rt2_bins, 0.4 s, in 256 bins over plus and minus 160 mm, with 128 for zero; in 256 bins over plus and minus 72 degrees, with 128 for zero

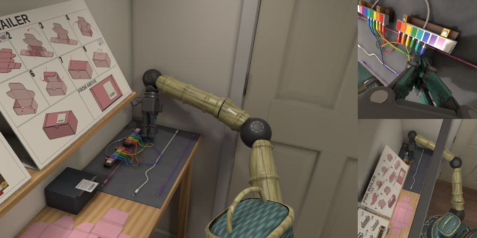R 781 -312 39, -34 37 -87, 42 -77 -49, 1. Base. Camera -119 454 763, 60 -63 -48, -70 -71 6

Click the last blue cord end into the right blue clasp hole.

0 134 131 128 128 128 128 254 128 128 128
